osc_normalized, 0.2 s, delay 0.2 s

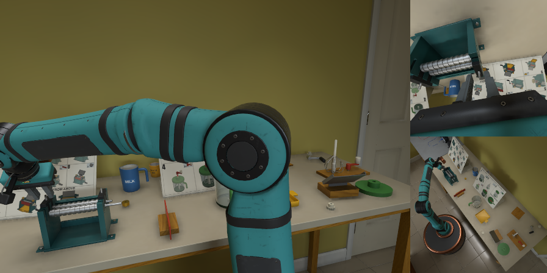R 641 346 159, 55 -18 -81, 29 96 -1, 26. Base. Camera -181 274 472, 84 -49 -23, -51 -86 -3

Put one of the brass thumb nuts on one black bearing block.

[0.000, 0.000, 0.000, 0.000, 0.000, 0.000, 0.53, 0.000, 0.000, 0.000]
